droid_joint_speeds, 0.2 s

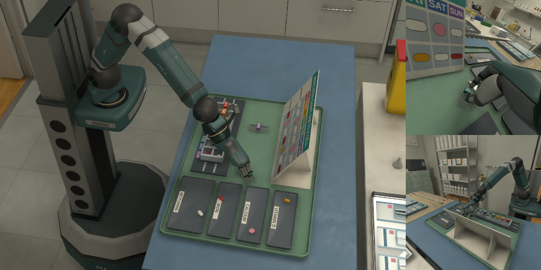R joints 30 25 101 14 28, 613 -281 26, 24 19 -95, 62 -78 0, 8, tips 15 30 124, 16 63 126, 6 43 74. Torso joints 481. Base. Camera 780 -1377 1275, -19 69 -70, 97 23 -3

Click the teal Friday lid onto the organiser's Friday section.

[0.00, 0.00, 0.00, 0.00, 0.00, 0.98, 0.000, 0.005, 0.000, 0.002, -0.012, 0.001, 0.000, 0.000, 0.000, 0.000, 0.000, 0.000, 0.00]
